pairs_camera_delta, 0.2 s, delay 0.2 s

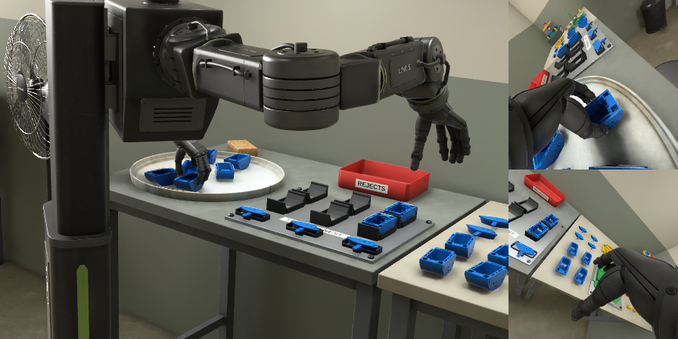R 299 -15 1213, -4 96 27, 73 -16 67, 81, tips 13 -10 103, 18 89 104, 3 90 105, -11 90 102, -24 88 86. L -158 23 1794, -4 96 27, -90 -16 40, 41, tips 13 -11 105, 20 -65 105, 6 -65 105, -8 -33 50, -18 -34 45. Base. Camera 553, 4 -96 -27

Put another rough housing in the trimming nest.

R: position x=+0 y=+0 z=-1 rotation rx=+0.1 ry=+0.0 rz=+0.0 thumb thumb_x=+0 thumb_y=+0 thumb_z=+0 | L: position x=+51 y=-40 z=-13 rotation rx=+0.0 ry=+0.7 rz=+0.7 grip=-15 thumb thumb_x=+1 thumb_y=-17 thumb_z=-3 index index_x=-1 index_y=+8 index_z=-1 middle middle_x=+0 middle_y=+8 middle_z=-2 ring ring_x=-1 ring_y=-1 ring_z=-2 little little_x=+0 little_y=+0 little_z=-1 | base forward=+0 left=+0 turn_left=+0.0
